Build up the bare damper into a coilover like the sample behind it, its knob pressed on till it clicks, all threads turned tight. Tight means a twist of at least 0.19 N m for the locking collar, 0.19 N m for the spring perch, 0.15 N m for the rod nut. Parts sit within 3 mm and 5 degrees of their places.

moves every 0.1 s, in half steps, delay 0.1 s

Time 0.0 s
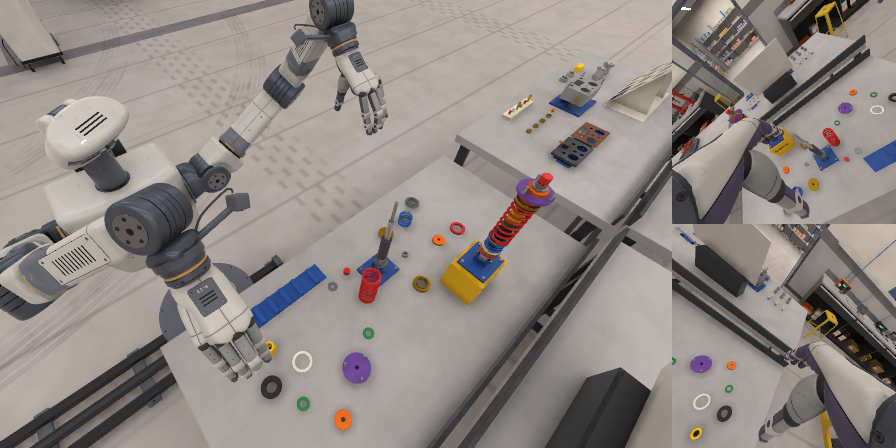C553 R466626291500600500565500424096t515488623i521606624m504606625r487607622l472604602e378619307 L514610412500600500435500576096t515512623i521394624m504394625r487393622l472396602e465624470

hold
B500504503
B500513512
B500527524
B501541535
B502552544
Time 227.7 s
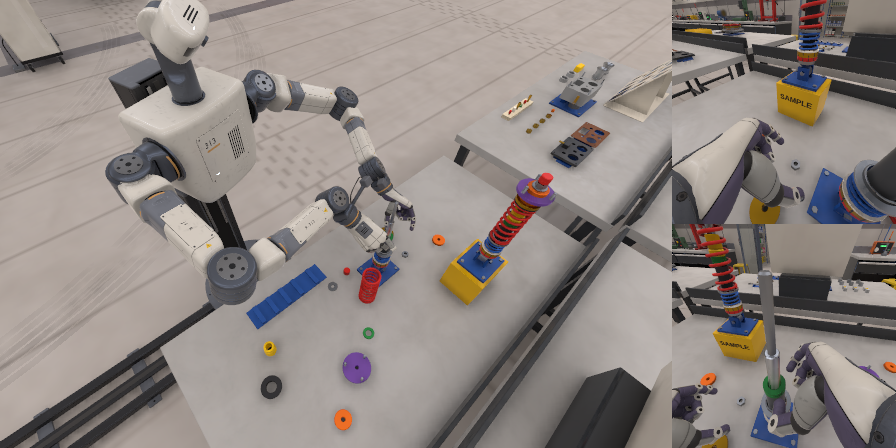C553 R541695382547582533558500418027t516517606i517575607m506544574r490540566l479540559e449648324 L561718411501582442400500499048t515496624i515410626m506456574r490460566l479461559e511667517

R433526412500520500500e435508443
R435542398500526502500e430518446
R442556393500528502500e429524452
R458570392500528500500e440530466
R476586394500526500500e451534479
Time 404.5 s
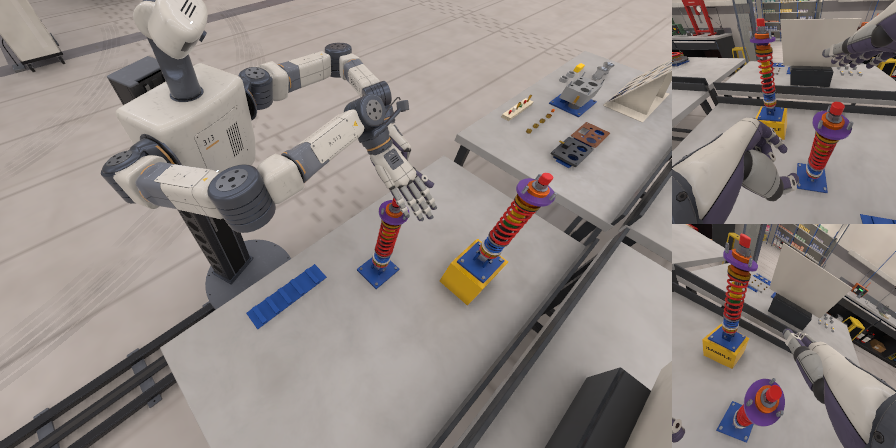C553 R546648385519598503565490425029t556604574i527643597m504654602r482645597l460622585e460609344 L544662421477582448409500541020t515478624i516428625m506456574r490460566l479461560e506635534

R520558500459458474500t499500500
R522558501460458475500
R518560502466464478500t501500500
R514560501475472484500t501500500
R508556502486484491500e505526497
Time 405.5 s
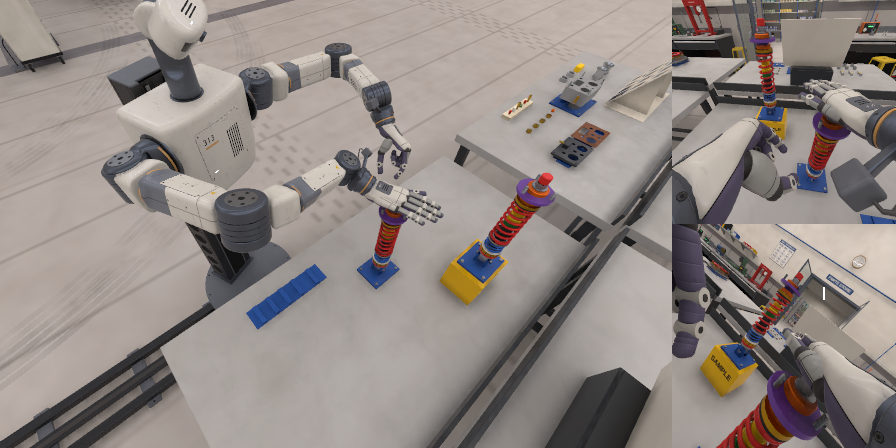C553 R552670384544588480580452464030t557603574i527643597m504654602r482645597l460622585e460618340 L544662421477582448409501541020t515478624i516428625m506456574r490460566l479461560e506634534

R500530498
R500526498
R500508498
R498484500500502500500t499501500
R498458500506508501500
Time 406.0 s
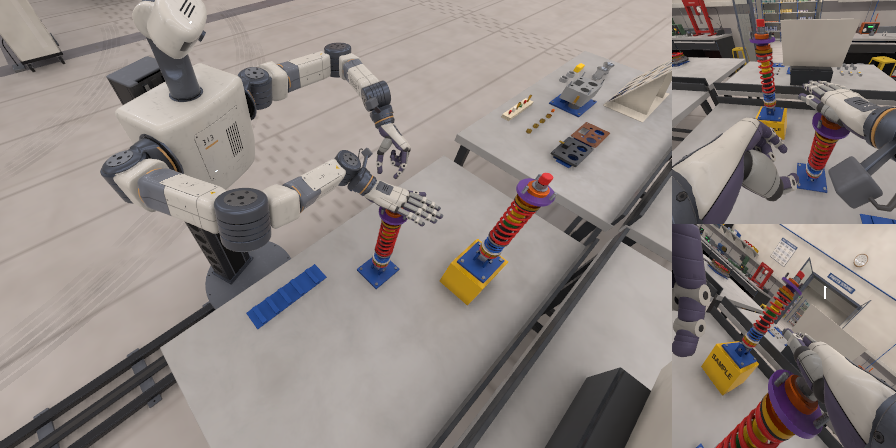C553 R552671384542589481581454464030t556603574i527643597m504654602r482645597l460622585e460618340 L544662421477582448409501541020t515478624i515428625m506456574r490460566l479461560e506635534

R494432499513516505500t501500500e497468505
R486422499528528514500t500500501e498464510
R480424500536540522500t501500500e499462516
R477430501543546526500
R479432502543546526500t499500500
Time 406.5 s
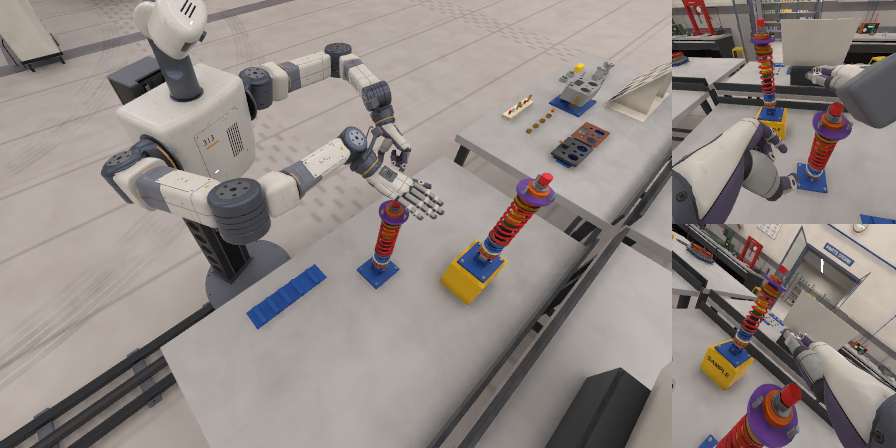C553 R549657384531594489576468444030t556604574i527643597m504654602r482645597l460622585e460612341 L544662421477582448409501541020t515478624i515428625m506456574r490460566l479461560e506635534

R482444500538538523500t499500500
R484454500529530519500
R490474500516516512500t499501500
Rt498501500
Rt499500500
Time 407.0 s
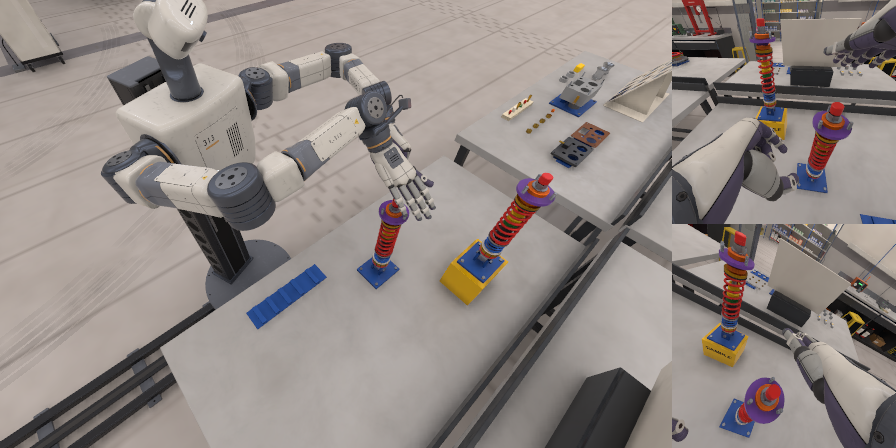C553 R544645385514598510559499419030t556604574i527643597m504654602r482645597l460622585e461608346 L544662421477582448409500541020t515478624i515428625m506456574r490460566l479461560e506635534

R502502500500500500500
hold
R500500500t503498501i499499502m500499500
Rt519481512i496491510m499477517r500491508l500499501
Rt522453530i492477520m499428520r502455523l502481514
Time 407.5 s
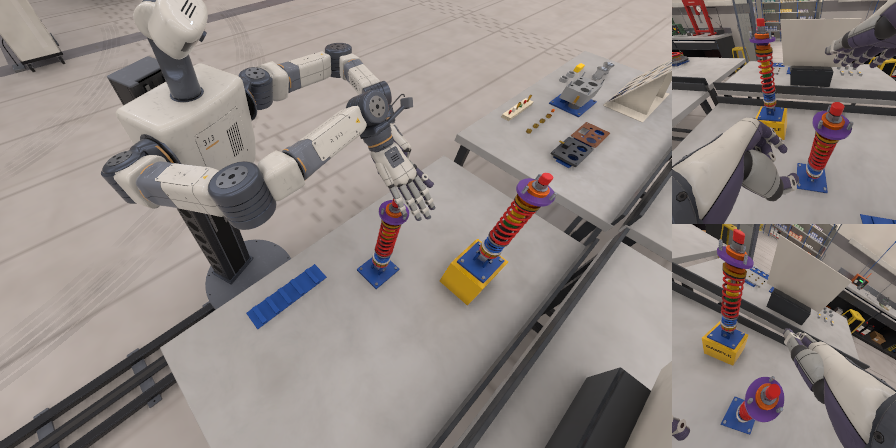C553 R544645385514599510558500419030t556603574i527643597m504653603r482645597l460622585e461608346 L544662421477582448409500541020t515478624i515428625m506456574r490460566l479461560e506635534

Rt499425544i490469522m501400487r505411506l511438514
Rt456411539i493472516m503421458r507410462l518422484
Rt442430521m502464457r506445451l514443461
Rt459459504l511480463
Rt483481497m500498493
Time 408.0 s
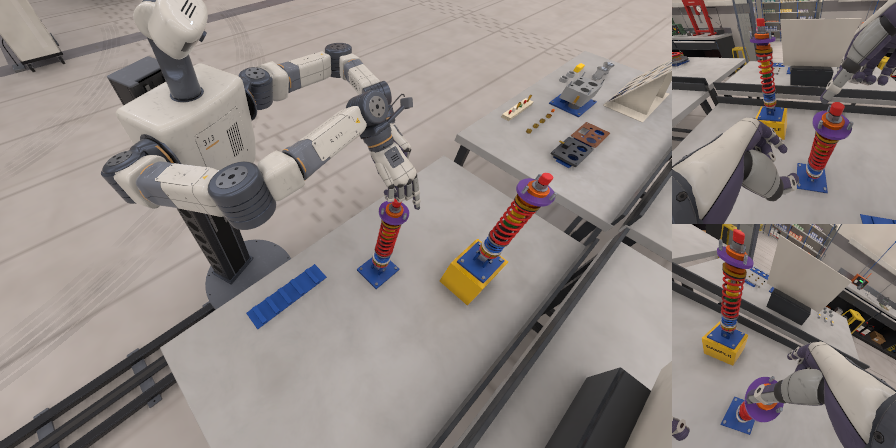C553 R544645385514599510558500419055t537506626i516607623m506545584r490541579l475541577e461608346 L544662421477582448409500541020t515478624i515428625m506456574r490460566l479461560e506635534

Rt492493498m500500495r500500494l501500495
Rt494497499l501500498
Rt496503501i500496501r500501496
R500502500t498512501i499483502l500500499
R500506498500500498500i499484501
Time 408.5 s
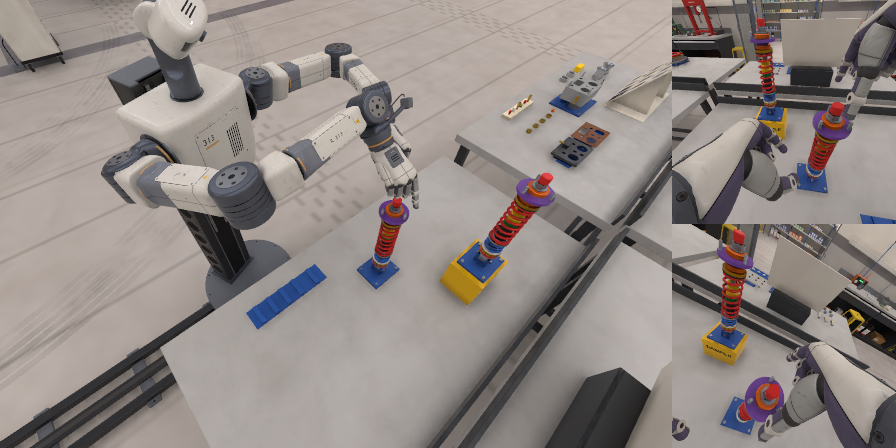C553 R544645385514599510558500419070t516488623i515604624m506543575r490540567l479539560e461608346 L544662421477582448409500541020t515478624i515428625m506456574r490460566l479461560e506635534

R500510498t500512500i500487500
R500510498503500497500i500489500
R500510500i500488500
R498508500t500504498i500488500
R498510500500500498500t499510500i500489500
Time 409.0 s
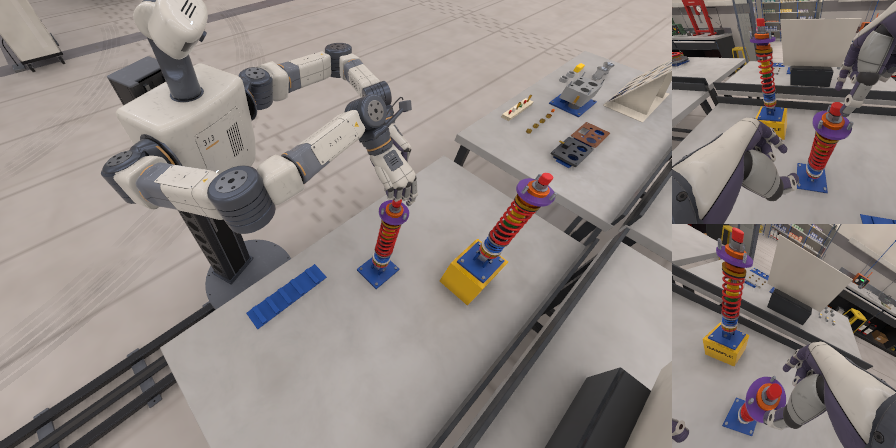C553 R544646385516598511558500419043t515504625i515581625m506543574r490540566l479539560e460609344 L544662421477582448409500541020t515478624i515428625m506456574r490460566l479461560e506635534

R500510500501500496500t500512500i500495500
R500510500503500497500t500512500i500495500
R500510500t500510500
R500510500502500498500t500499500
R500510500t501503500i501493499m500500499r500500499l500500499
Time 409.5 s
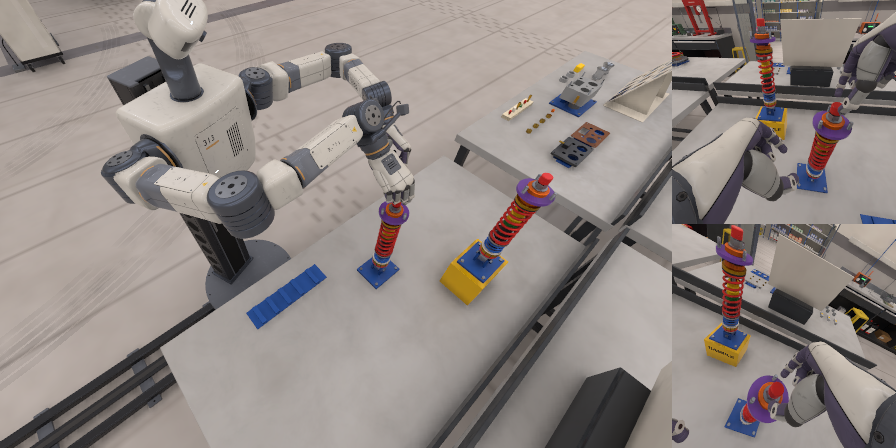C553 R544649385518598513558500419022t515520624i515570626m506543574r490540566l479539560e460611343 L544662421477582448409500541020t515478624i515428625m506456574r490460566l479461560e506635534

R500508500500500498500t500504500i500499500m500501500r499500500l501500500
R498508500501500496500i500501500
R498510500503500497500t500502500i500501500m500500501
R500510500t500502500i500501500
R500510500502500498500r501500500
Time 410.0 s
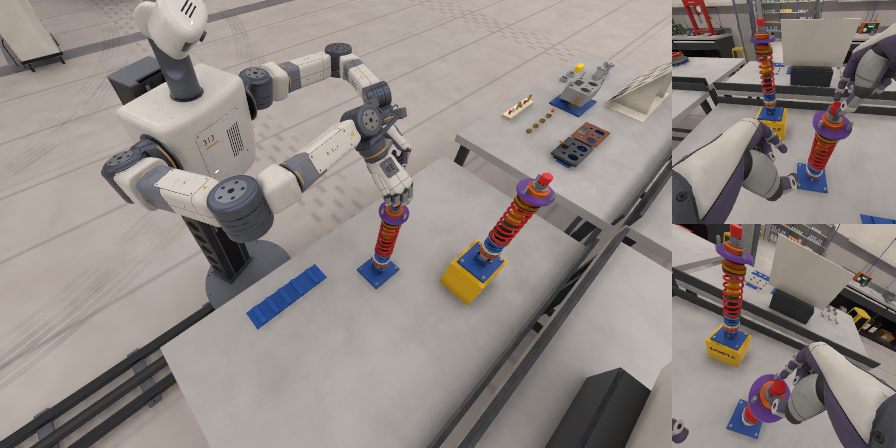C553 R544651385520597514558500419018t515523624i516568625m506544574r489540566l479539560e460613341 L544662421477582448409500541020t515478624i515428625m506456574r490460566l479461560e506635534

R500510500i499501500e497498495
R500508500500500498500
hold
hold
Rt500503500i500498500
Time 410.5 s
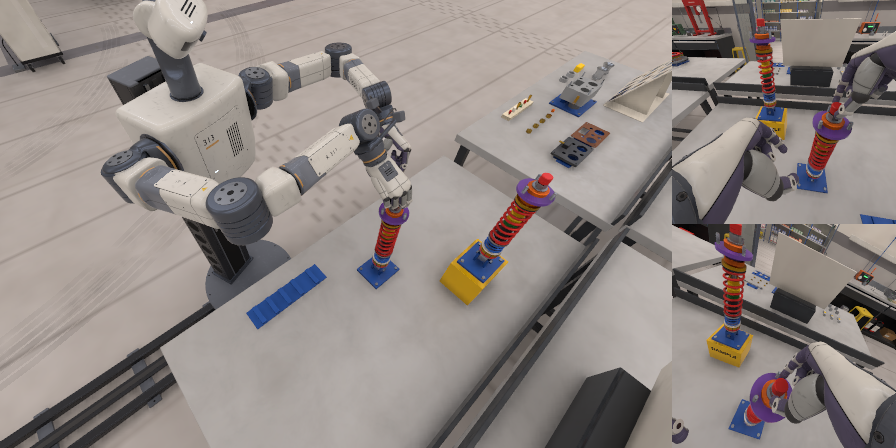C553 R544653385521597515558500419017t515524625i515569625m506543575r491540566l479539560e459613340 L544662421477582448409500541020t515478624i515428625m506456574r490460566l479461560e506634534

Rt500505500i500495500
Rt500505500
Rt500505500i500495500
Rt500505500i500499500
Rt500502499i501497499
Rt500506498i501492498m500500498r500500498l500500498
